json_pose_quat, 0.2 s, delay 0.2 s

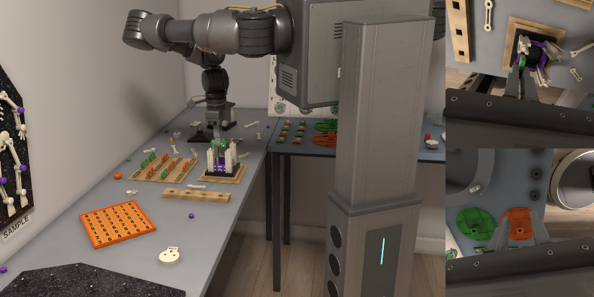R 463 -339 190, 0 0 -100, -95 30 0, 34. L 340 304 141, 0 0 -100, 86 -50 0, 5. Base. Camera -998 624 655, 90 -22 -37, -26 -96 -5
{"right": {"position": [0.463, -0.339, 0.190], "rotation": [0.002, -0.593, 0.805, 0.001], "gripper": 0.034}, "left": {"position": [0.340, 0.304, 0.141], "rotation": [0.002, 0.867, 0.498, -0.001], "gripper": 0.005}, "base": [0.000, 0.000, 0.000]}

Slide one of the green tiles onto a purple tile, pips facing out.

{"right": {"position": [0.463, -0.340, 0.189]}, "left": {"position": [0.340, 0.303, 0.127], "rotation": [-0.003, 0.865, 0.502, 0.000], "gripper": 0.000}, "base": [0.000, 0.000, -0.001]}
